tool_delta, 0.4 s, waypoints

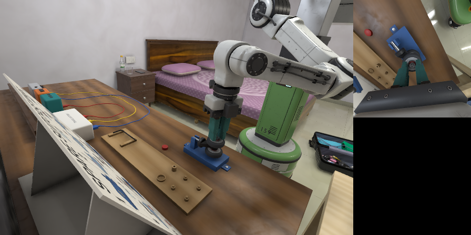R 141 274 461, 0 100 0, 93 0 36, 22. Camera 370, 3 44 90, 100 -7 0

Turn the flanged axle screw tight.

R501500501500500403500
